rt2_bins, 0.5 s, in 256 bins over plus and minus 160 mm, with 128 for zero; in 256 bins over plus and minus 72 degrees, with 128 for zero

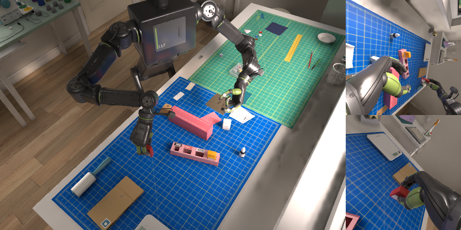R 495 -308 146, 0 1 -100, 65 -76 -1, 16, tips 15 31 124, 24 62 125, 6 62 125, -10 43 56, -22 42 51. L 461 83 193, 0 -100 1, -65 0 76, 36, tips 15 -21 124, 24 -72 125, 6 -72 125, -10 -40 66, -22 -39 60. Base. Camera 1107 -429 1102, -59 24 -77, 43 90 -5

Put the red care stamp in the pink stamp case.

0 138 220 128 128 128 136 252 128 128 128 128 128 128 128 128 128 128 128 128 128 128 128 128 128 128 128 128 128 158 128 128 128 128 128 128 128 128 128 128 128 128 128 128 128 128 128 128
